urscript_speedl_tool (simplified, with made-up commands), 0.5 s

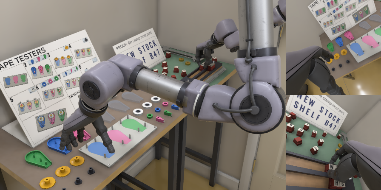R 261 653 1363, -1 100 1, -55 -1 84, 4, tips 14 33 124, 21 58 125, 5 45 62, -12 43 56, -28 40 50. L -140 541 662, 18 98 -8, 83 -19 -53, 96, tips 15 12 123, 26 -105 124, 5 -106 125, -16 -106 122, -40 -102 103. Base. Camera 708, -1 51 86, 100 2 0

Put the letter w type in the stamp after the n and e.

right: speedl(in_tool([-0.002, 0.002, -0.002, 0.00, 0.00, 0.00]), a=5)
right: rq_move(239)
right: set_thumb([-0.004, -0.024, 0.007])
right: set_index([0.002, 0.023, 0.008])
right: set_middle([0.000, 0.000, 0.000])
right: set_ring([0.000, 0.000, 0.000])
right: set_little([0.000, 0.000, 0.000])
left: speedl(in_tool([0.000, 0.000, 0.000, 0.00, 0.00, 0.00]), a=5)
left: rq_move(0)
left: set_thumb([0.000, 0.000, 0.000])
left: set_index([0.000, 0.000, 0.000])
left: set_middle([0.000, 0.000, 0.000])
left: set_ring([0.000, 0.000, 0.000])
left: set_little([0.000, 0.000, 0.000])
set_base([0.000, 0.000, 0.000])
